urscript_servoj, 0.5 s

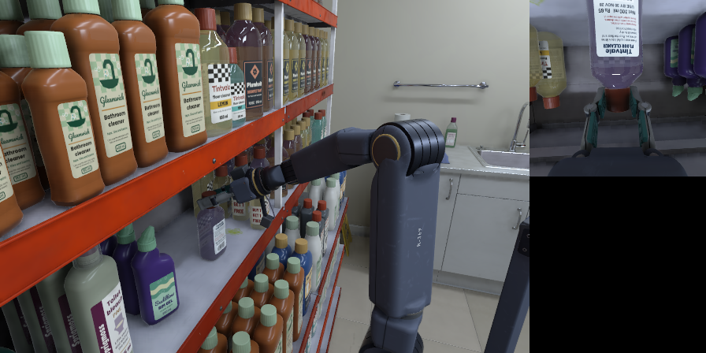R joints -31 0 -32 118 84 42 -105, 558 142 152, 64 65 -41, -71 70 0, 36. Camera -148 348 474, 84 -42 -34, -45 -89 -1
servoj([-0.5398, -0.0051, -0.5580, 2.0602, 1.4628, 0.7281, -1.8375])
rq_move(160)

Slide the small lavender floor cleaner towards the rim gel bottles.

servoj([-0.5404, -0.0203, -0.5534, 2.0360, 1.4191, 0.7248, -1.7839])
rq_move(192)
